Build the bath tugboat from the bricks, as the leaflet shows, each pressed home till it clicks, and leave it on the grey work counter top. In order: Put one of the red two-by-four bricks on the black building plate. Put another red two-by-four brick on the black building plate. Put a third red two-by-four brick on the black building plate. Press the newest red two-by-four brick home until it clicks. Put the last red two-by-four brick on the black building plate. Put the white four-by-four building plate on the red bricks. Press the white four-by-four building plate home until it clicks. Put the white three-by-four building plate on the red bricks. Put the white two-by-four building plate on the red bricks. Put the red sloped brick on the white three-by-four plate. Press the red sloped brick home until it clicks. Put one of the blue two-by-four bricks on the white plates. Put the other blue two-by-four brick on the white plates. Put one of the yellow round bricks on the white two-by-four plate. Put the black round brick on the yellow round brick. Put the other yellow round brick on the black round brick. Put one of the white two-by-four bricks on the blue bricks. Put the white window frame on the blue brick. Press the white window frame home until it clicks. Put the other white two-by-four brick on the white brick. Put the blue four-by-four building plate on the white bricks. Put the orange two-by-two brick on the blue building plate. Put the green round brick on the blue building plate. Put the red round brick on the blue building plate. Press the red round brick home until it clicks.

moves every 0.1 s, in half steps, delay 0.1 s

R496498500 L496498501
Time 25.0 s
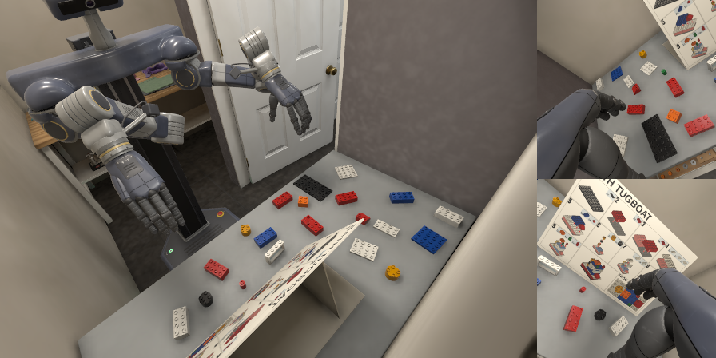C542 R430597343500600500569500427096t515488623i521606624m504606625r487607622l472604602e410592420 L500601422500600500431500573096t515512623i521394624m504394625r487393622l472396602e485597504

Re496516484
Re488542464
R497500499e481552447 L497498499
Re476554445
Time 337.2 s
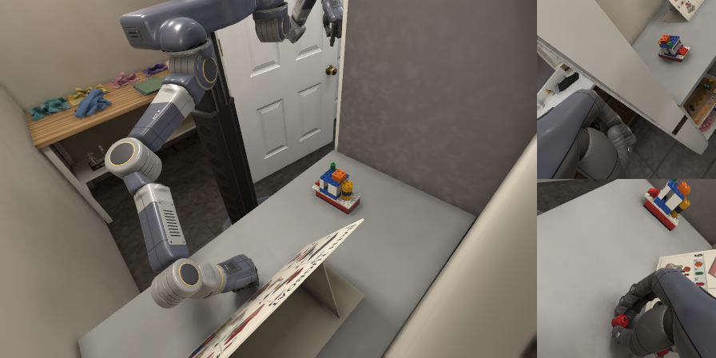C542 R461657328500600501572500569008t515533624i524557626m506556625r490540566l479539559e410583369 L550575514501600500468500595000t521456580i517452625m506457575r490459566l477462559e520577589

Rt502518494i498489496m500493497r500500497l501501497
Rr500500497l501500497
Rr500500497l500500498
Rr500500497l500500498
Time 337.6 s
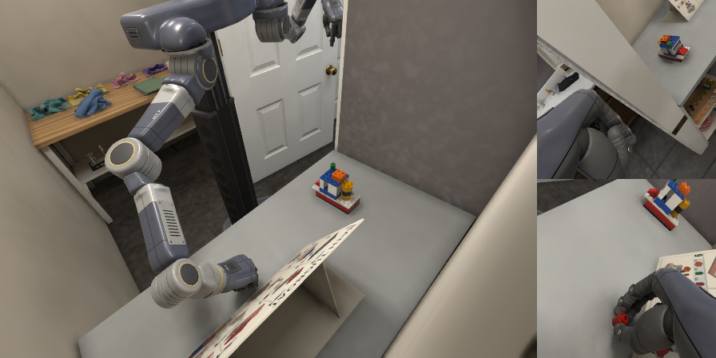C542 R461657328500600501572500569007t515535624i525556626m507556625r490540562l479540556e410583369 L550575514501600500468500595000t521456580i517452625m506457575r490459566l477462559e520577589

hold
Rt503517494r500501497l500501498
hold
R501498502
Rr499501498l500501499
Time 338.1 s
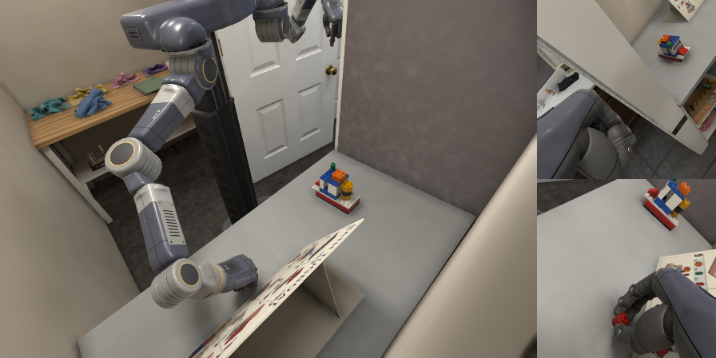C542 R461657328500600501572500569007t515535624i525556626m507556625r490541558l479540552e410583369 L550575514501600500468500595000t521456580i517452625m506457575r490459566l477462559e520577589

R499500503
R499500503
hold
R499496503t503517494r500502499l500501499
R500476504
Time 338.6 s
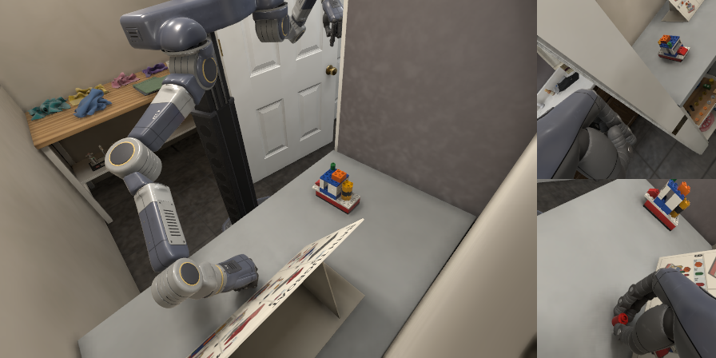C542 R462657328500600501572500569006t515535624i525556626m507556625r490542556l478541551e410583369 L550575514501600500468500595000t521456580i517452625m506457575r490459566l477462559e520577589

R505454507e484476498
R520438524500492500500e483468496
R535432544500484500500t504517494i496488495e484470498
R549438560502482499500e489478500
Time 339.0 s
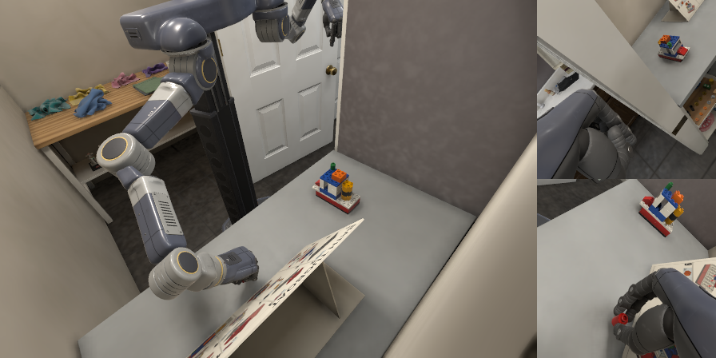C542 R464649330500600501570500571006t515535624i525556626m507556625r490543556l478542551e406579369 L550575514501600500468500595000t521456580i517452625m506457575r490459566l477462559e520577589

R558448570502484499500t504518493m499493496e499484496
R563456574502486499500e504488494
R564462576502488499500t503520493i497487495m499493496e512492491
R565468578502488499500e519492488
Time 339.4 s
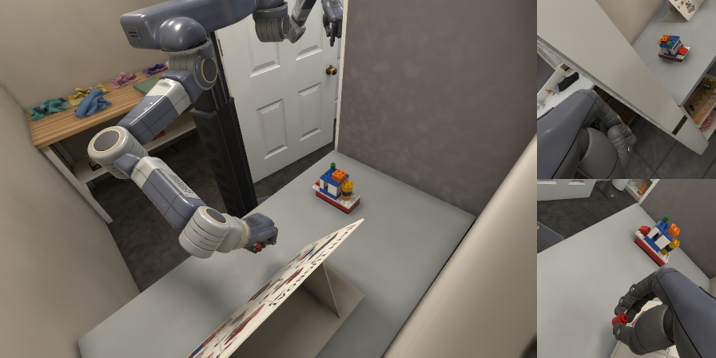C542 R477637345500600501561499579007t516535624i524557626m506556624r490543556l478542551e405574368 L551575514501600500468500595000t521456580i517452625m506457575r490459566l477462559e520577589

R565470578502488499500e526494485
R565474578503488501500i497486494e534494482
R566476579502488499500t503521492m500492496e542496481
R566478581502488499500i498485494e548498481
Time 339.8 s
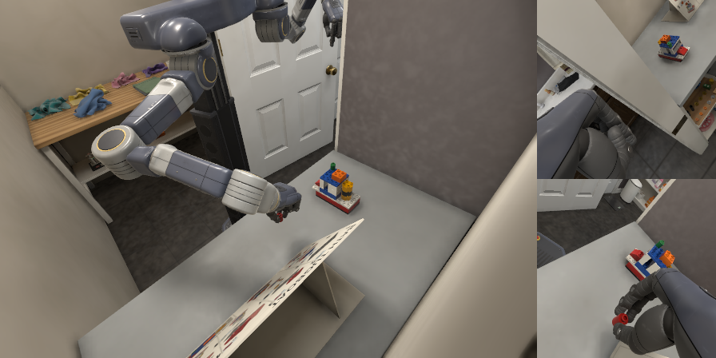C542 R491630362499600502553499585007t516535624i523557626m506556624r490543556l478542551e411573364 L550575514501600500468500595000t521456580i517452625m506457575r490459566l477462559e520577589

R568480579502488499500t503522492i498485494e555496481
R568482579502488499500e564496481
R566484581502488499500e571500485
R568488579502486499500e581500487
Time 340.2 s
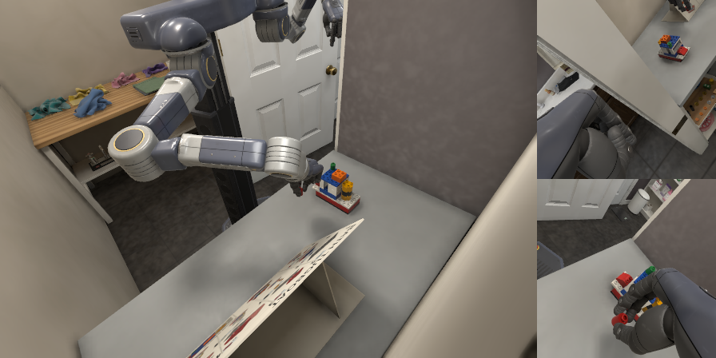C542 R507626379498600503545498589006t516535624i525556626m507556624r490543556l478542551e424572360 L551575514501600500468500595000t521456580i517452625m506457575r490459566l477462559e520577589

R565492578502484499500e585502492
R557498568502482499500e581504498
R545504555502484499500e570504503
R523502532502490499500
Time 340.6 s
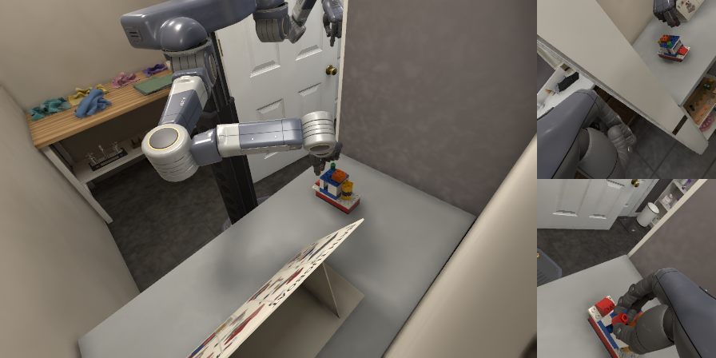C542 R522624396498600504533497594006t516535624i525556626m507556624r490543556l478542551e442572358 L551575514501600500468500595000t521456580i517452625m506457575r490459566l477462559e520577589

R504500509
Rt504523491i496484493
hold
hold
